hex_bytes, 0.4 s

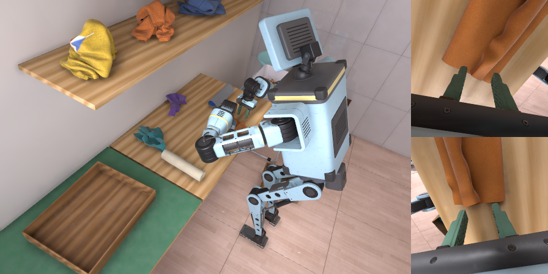R 339 1082 1333, -7 100 -6, -82 -3 58, 42. L 208 1095 1140, -2 100 -1, 96 1 -29, 42. Base. Camera 1149, 7 69 72, 99 -10 0

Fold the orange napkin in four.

8DD7648DA82273982D9E280A838858803813B3D9E5800800800
